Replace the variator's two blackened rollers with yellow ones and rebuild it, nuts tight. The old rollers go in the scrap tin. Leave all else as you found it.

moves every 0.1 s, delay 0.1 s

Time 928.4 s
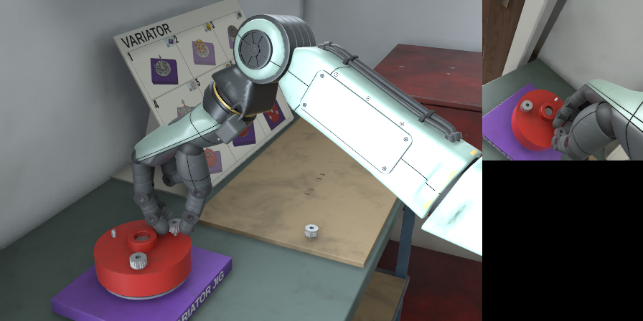C526 R479597408500600500407500536010t519540648i531568649m508571649r487551567e571565348

R500502500500508500500t502519494i498491497m500491496
R500502499500516500500
R500501499500524500500
R500502499500530500500t503519494
R500502499500532500500
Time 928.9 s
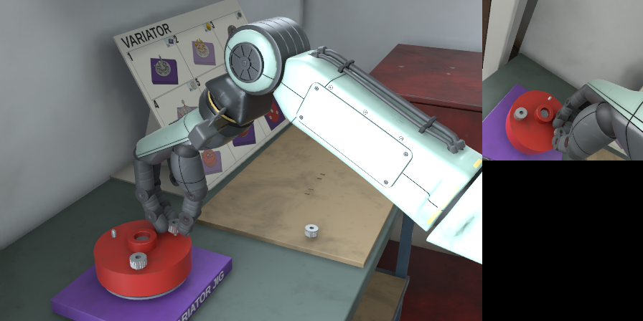C526 R479597408500600500421500561010t518541648i531568650m508571649r487551567e572566346

R500501498500532499500
R500502499500533499500
R500502499500534500500
R500501498500536500500
R499502498500537499500
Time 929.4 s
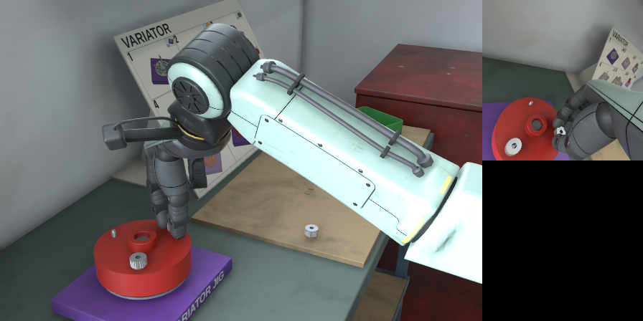C526 R479597408499600500472500596009t519541648i531568650m509571649r487551567e567565344

R499502499499539499500
R500501499499540499500t503513496i499493497m499492497
R500501499500531499500t501504499i499497499m500497499
R500501498500518499500t499500500i499500500m500501500
R500501498499501499500t500499500i500501500
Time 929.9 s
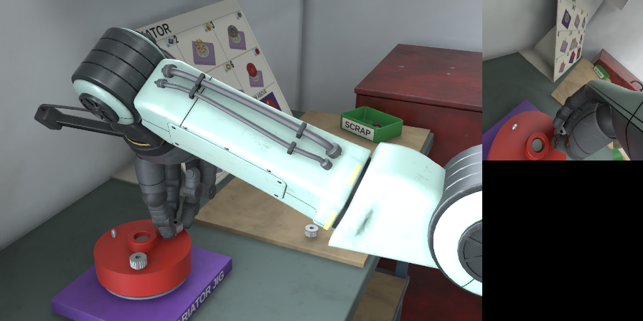C526 R478597408499600501536500593011t519541648i531569650m508572650r487551567e551559347

R500501499499486499500
R501501499500473500500t500499500i500501500m500500499
R501501499500464500500t500497500i499502500m500503500
R501501499500461500500t500496500i499503500m500504500
R501500499500461501500t500497500i499503499m500504500
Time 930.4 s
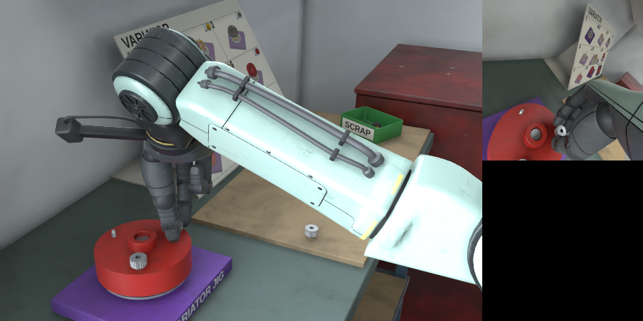C526 R479597408501600500495500600017t519538649i531573650m508575650r487551567e558562345

R501500500500463501500m500501500
R501500500500465501500m500499500
R501500500500467501500t501501500i501501500m500500501r500498507
R501499501500467501500t501505500i501497500m500497500r500497512
R501499501500468501500m500495500
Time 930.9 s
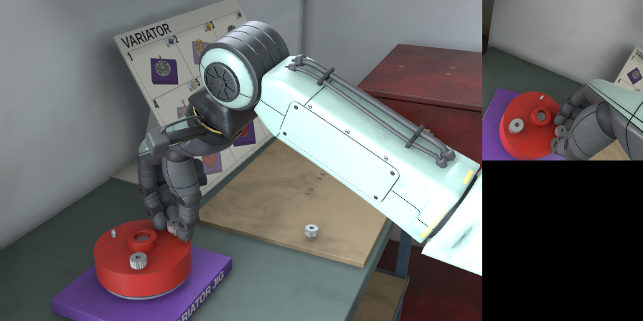C526 R479598408501600500433501575020t519536649i530575649m508577650r487550571e571566344

R500500501500469501500t500505500i500496500
R500500501499475501500t500504500i500496500m499500500r500500502
R500499500499484501500t500503499i499500500m500499499
R500499500500498500500t501510497i499497499m500496498r500500498
R500500500500512500500t501516494i499494497m500492496r500500496
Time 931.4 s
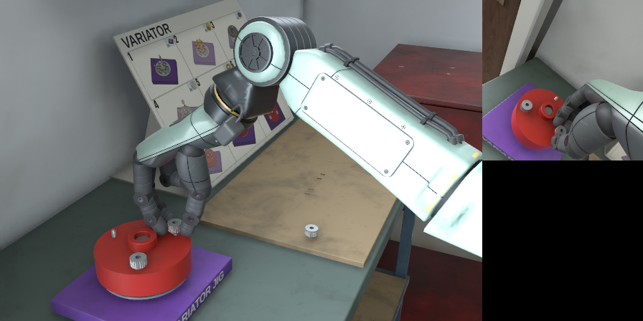C526 R479597408500600500408500539013t520541649i531572650m508574650r487548580e572565348

R499500500500523500500t501513496i499495498m500493498
R499499499500529500500r500500496
R499499499500532500500t501514496i499495499m499493498r500500497
R499499500500533500500t501515495i499494498m499492497r500500497
R499499500501533500500t501516494i499493498m499491496r500501497
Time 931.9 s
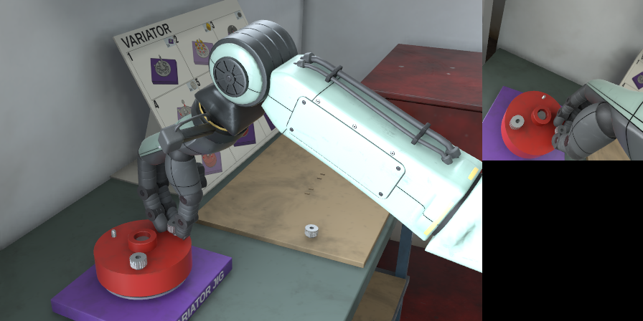C526 R479598408500600499437501578010t520542648i531572649m508573650r487549574e571566344

R499500500501534500500t501517494i499492497m500491496r500501497
R499499500500535500500r500501497
R499499500500537499500
R499499500500540499500r500501497
R499499500500540499500t501514495i498494498m500493497r500501498
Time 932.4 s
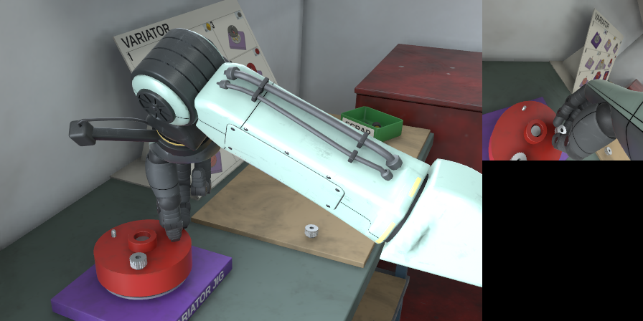C526 R479598408499600500500500600010t520543648i531571649m508572649r487550570e562564345

R499499500500531499500t500505498i499498499m500497499r499500500
R500499500500519499500t500499500i500501500m499500500r500499502
R500499500500503499500m500501500
R500499499500487500500i500501500
R501499499500474500500t501500500i500501500m500501500
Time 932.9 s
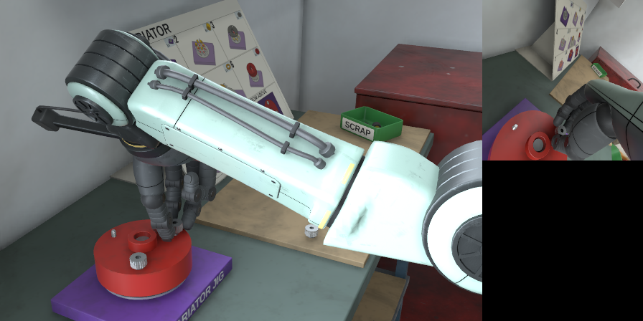C526 R478598408500600500533500594013t520541648i531572649m508574650r487549570e550559348

R501500500500465500500t500498500i500502500m500502500
R501500500500462500500
R502500500500462500500
R501500500500463501500t500498500r500500501
R501500500500465501500r500499505
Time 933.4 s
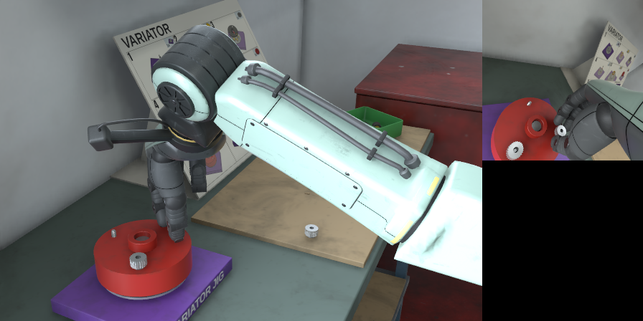C526 R479597408501600500467500595017t520539648i531575649m508576650r487549570e565564344

R501500501500467501500i499502501r500499510
R501500501499468501500t500503501i499498501m500496500r500499508
R501501500499468501500i500497501m500495500
R501501501500469501500t500504500i500494500m500495500
R500500501500474500500t500506500i500494500m500500499
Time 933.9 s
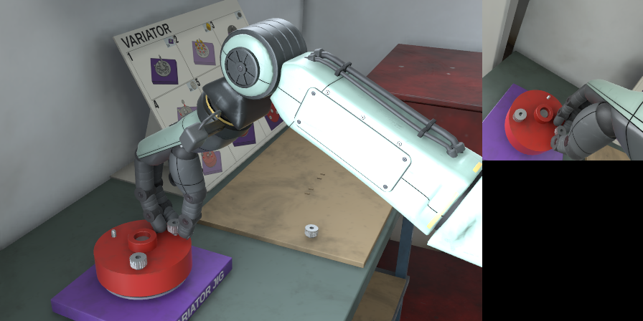C526 R479597408500600500418500557014t520540649i531573650m508573650r487548579e572566345

R500500500499482500500t499501500m500501500
R500500500499497500500t500508498i499496499m500497499
R500500500500512500500t501515495i499494497m500492497r500500497
R500501499500523500500t501519493i498492496m500490496r500500496
R500500500500529500500t502520493i498491496m499490496
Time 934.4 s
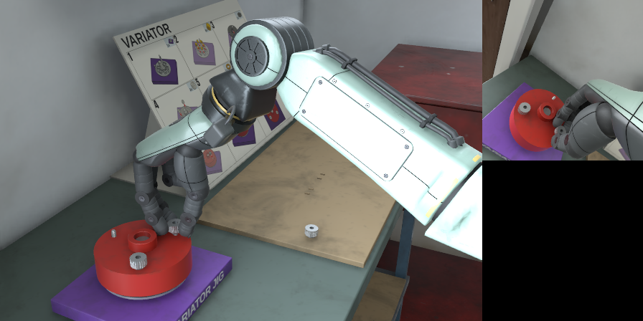C526 R479597408500600500413500550010t520542649i531570650m508572650r487548578e572566347

R500500500500531500500r500500496
R499500500500532500500t501518494
R499500500501532500500m500490496r500500497
R500500500501533500500r500501497
R500499500500535500500
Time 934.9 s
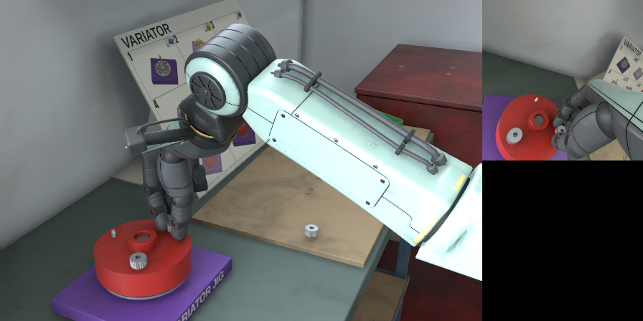C526 R479598408500600500457500591009t520542649i531570650m508572650r487548573e569565344

R499500500499537499500r500501497
R499500500500539499500
R500499499500540500500t501516495i499493498m499492497r500501498
R500499500500532500500t500507498i500497499m500496499r500500501
R500499500500520499500t500499500i499500500m501500500
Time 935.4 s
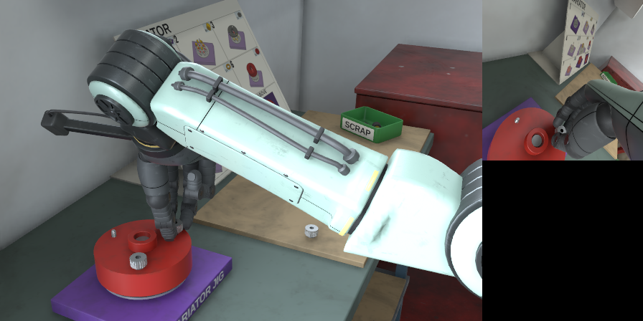C526 R478598408499600500528500596010t520542649i531570650m508572650r487550569e554561346

R501499499499503499500i499501500m500501500
R501500499499488500500t500499500
R501500500500475500500i500500499m500500499
R501500500500464500500t500498500i500501500m500502500
R501500499500460500500t500496500i500504500m500505500
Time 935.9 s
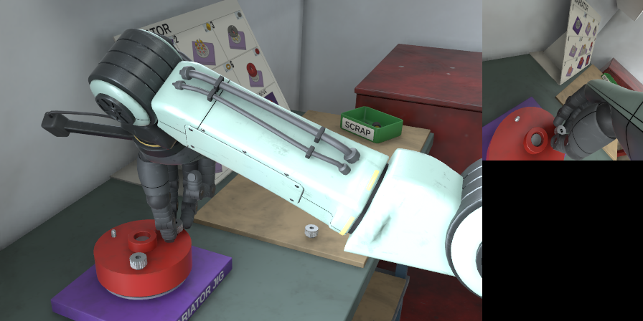C526 R479598408501600500513500599014t520540649i531573650m508574650r487549570e554561347

R501500500500461501500i500504500m500505500
R501500500500463501500m500502500
R501499500500465501500i500500499m500499500r500499502
R500499500500466501500i500499500m500498500r500499505
R500499501500466502500t499505500i500497500m500497500r500499509
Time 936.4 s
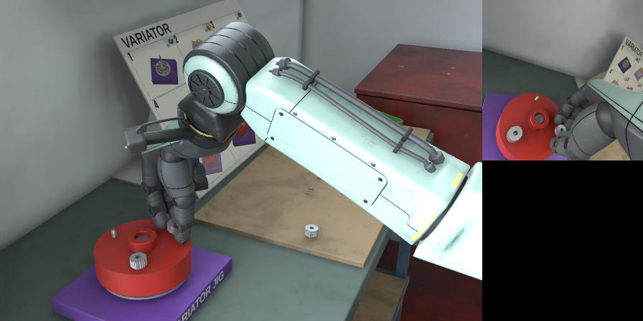C526 R479598408501600499446501584021t520536649i531576649m508577650r487549572e569565344

R501499501500467502500t499506500i500497501m500495500
R501499501500468501500i500495500m500495500
R500499501500473501500t500506500i500495500m500498500
R500500501500481501500t500502499i500498499
R500499500500489501500t501510497i499496499m500496498r500500498
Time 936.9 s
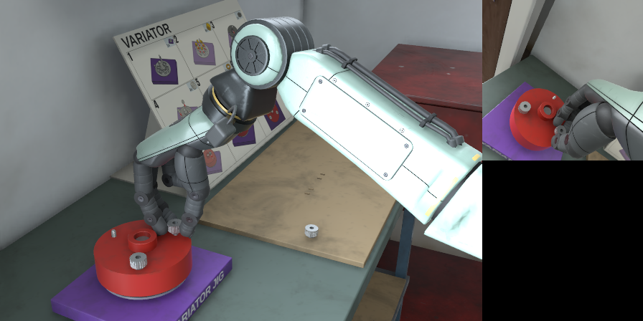C526 R479598408500600500409500542012t519541650i531572650m508573650r487548580e572565347

Rt501516494i499493498m500493497r500500496
Rt501514495i499494498
Rt501514496i499494498r500500496
Rr500500497
R499499500500506500500r500500497
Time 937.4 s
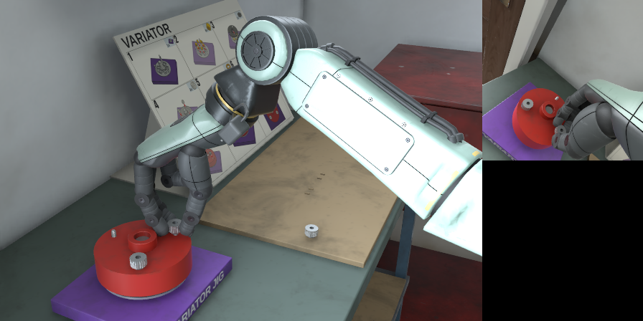C526 R479598408500600500407500536010t520542649i531571650m508573650r487548575e571565348

R499499500500514500500r500501497
R499500499500522500500t501516495i499494498m500493497r500501497
R499500499501528500500t502518494i499493498m499492497r500501497
R499499500501531500500t503520493i498492497m499491496r500501497
R499499500500533500500
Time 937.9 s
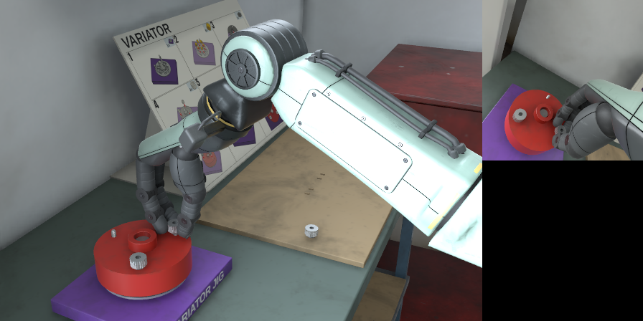C526 R479598408500600500426500567010t519543649i531571650m508573650r487549570e572566345

R499499500500533500500r500501498
R499499500501533499500m500491496r500502498
R499499500501535499500
R499499500500537500500
R499499500500539500500
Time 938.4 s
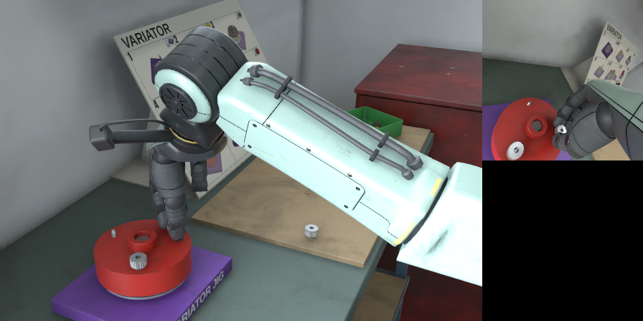C526 R479598408500600500482500598009t519543649i531571650m508572650r487552567e565565344

R499499500500541499500t502517494
R499499500500533499500t501508498i499496499m500496499
R500499500500522499500t500499500i500501500m500501500
R500499500500506499500
R501499500500490499500t500499500i500501500
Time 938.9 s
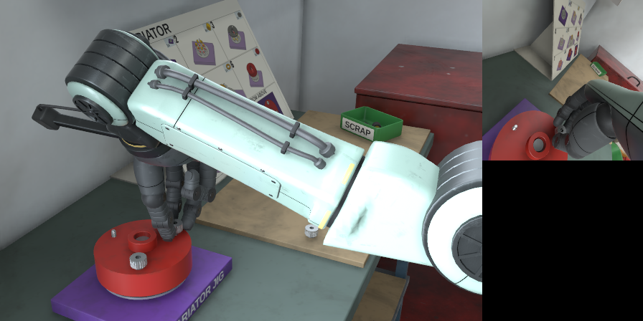C526 R478598408499600500538500592012t519542649i531572650m508574650r487552567e550559348

R501499500500476500500i500501500m500501500
R501500500500466500500t500499500i500502500m500502500
R501500500500461500500t500497500i500503500m500504500
R501500500500461500500t500496500
R502500500500463501500t500497500i500501500m500501500r500500501
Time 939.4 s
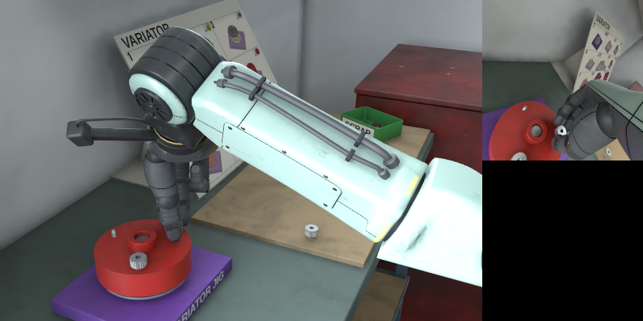C526 R479597408501600500484500599018t519539649i531575650m508577650r487552567e561563345

R502501500500465501500t500498500m500499500r500498505
R501501500500467501500t501499500m500498500r500498506
R501500501500467501500t501505500i500497500m500497500r500497511
R501500501500468500500t501506500i500495500m500495500
R500500501499468500500i500495500m500495500r500499506
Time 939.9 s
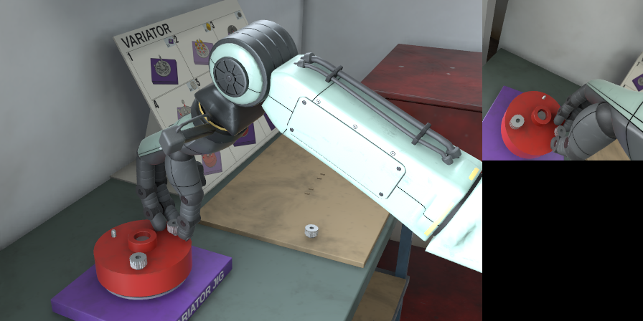C526 R479597408501600501427500568017t519539649i531575650m508575650r487549576e572566344

R500500501499473501500i500494500m500495500
R501500501500480501500i500499499m500499499
R500500500500494500500t500510497i499496499m500497498r500500498
R500500499499509500500t500518494i498493497m500494497r500500496
R500500499499520500500t501521493i498491497m500492497
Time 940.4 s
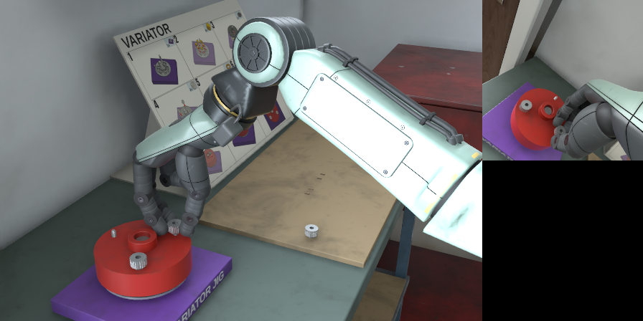C526 R479598408500600500409500542011t520541649i531571650m508572650r487548579e571565348

R499500499500528500500r500500496
R499500499501531500500i498491497m500491496r500500497
R499500500501532500500r500500497
R499500500500533500500r500501497
R499499500500533500500
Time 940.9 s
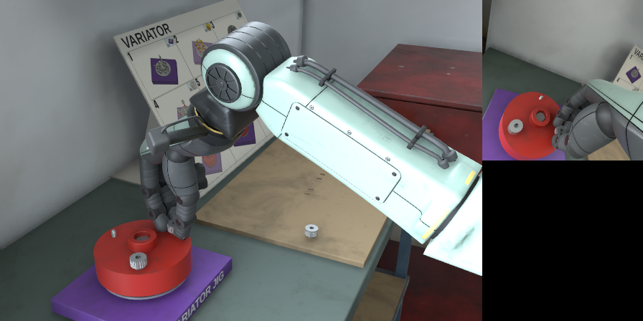C526 R479598408500600500444500583010t519542649i531571650m508572650r487548573e571566344

R499499500500535500500r500501497
R499500500500537499500
R499500500500538499500t503520493r500501497
R499500500500540499500t503519494
R499499500500535499500t501509498i499496499m500496499r500500499
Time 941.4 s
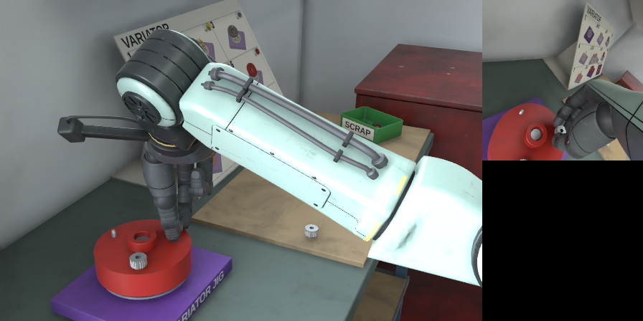C526 R479598408499600500511500599010t519543649i531571650m508572650r487550569e559563345

R499499500500524499500t499500500i500499500m500500501r500499502
R500499500500507499500t500499500i500501500m500501500
R500500499499491499500
R501500499499478500500t500500499i500501500m500501499
R501500500500467500500t500499500i500501500m500501500
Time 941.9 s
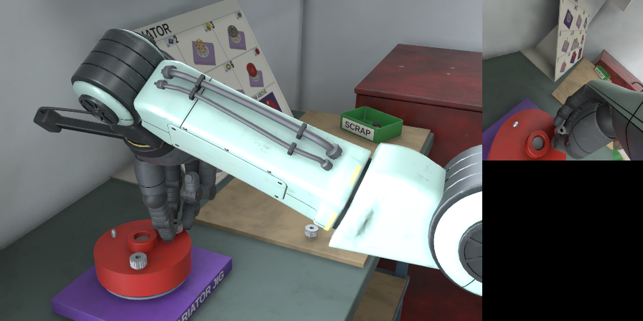C526 R478597408500600500527500596013t519541649i531573650m508574650r487549570e551559347

R501500500500461500500t500495500i500504500m500504500
R501500500500462501500t500495500i499504499m500504499
R501500500500463501500t500497499m500504499
R501500500500465501500t500499500i500501500m500501500r500499504
R501500501500467501500i501499500m500498501r500499506
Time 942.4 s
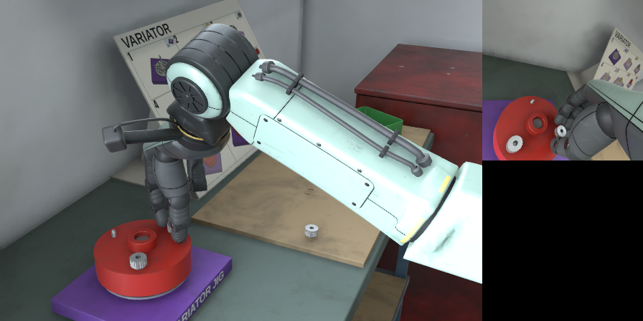C526 R479597408501600500458500591022t519536648i530577650m508578649r487549570e567565344

R501501501500467501500t500503500m500499500r500499509
R501501500500468500500t500505500i500495500m500496500r500500506
R501500500500469500500t500505500m500495500
R500500501499473501500t500504500i500495500
R500500501499479501500t500505500i500495500m500498500
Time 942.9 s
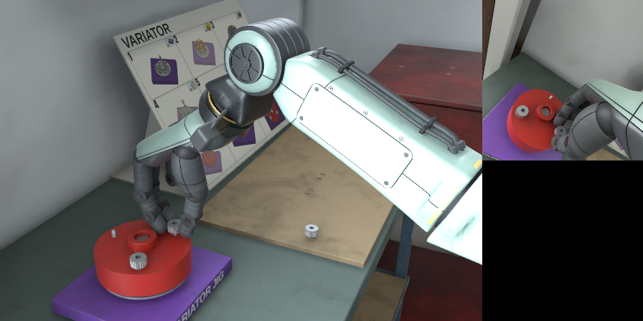C526 R479597408500600501414500550014t519540649i531573650m508574650r487548580e572566346

R500500500499492500500t500500499i500495500m500501500
R500500500500508500500t500504498i499498499m500498499
R500501500500520500500t501511497i499496498m500494498r500500497
R500500499500527500500t501516495i498495497m500492497r500500496
R500500499500530500500t502518495i499493498m500492497
